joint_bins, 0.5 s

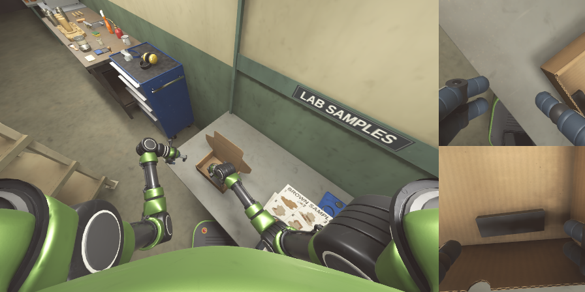R joints -32 -4 92 13 -49 159, 424 20 72, 0 0 -100, -67 -74 0, 98, tips 0 -58 145, 12 57 147, -12 57 146. L joints 17 1 103 48 -103 87, 490 245 186, 15 -8 -99, 7 -99 10, 44, tips 0 31 146, 12 -30 146, -12 -30 147. Torso joints 783. Base. Head 0 58. Camera 101 1 974, 53 0 -85, 0 -100 0

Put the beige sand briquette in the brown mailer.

128 126 153 124 106 134 186 128 132 128 128 125 128 128 124 128 128 128 128 128 128 128 89 128 128 128 128 128 128 128 128 128 128 128 128 128 128 128
